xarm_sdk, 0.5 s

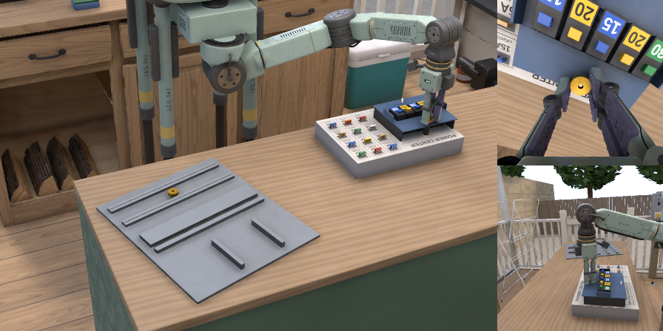R 628 433 974, 0 0 -100, -41 91 0, 23. Base. Camera 2031 -745 2005, -75 34 -56, 41 91 2
arm.set_servo_cartesian([628.0, 432.7, 974.1, 180.0, 0.1, -156.1])
arm.set_gripper_position(163)
base.move(0.0, 0.0, 0.0)

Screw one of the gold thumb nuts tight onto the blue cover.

arm.set_servo_cartesian([628.0, 433.0, 974.1, 180.0, 0.1, -155.6])
arm.set_gripper_position(242)
base.move(0.0, 0.1, 0.0)
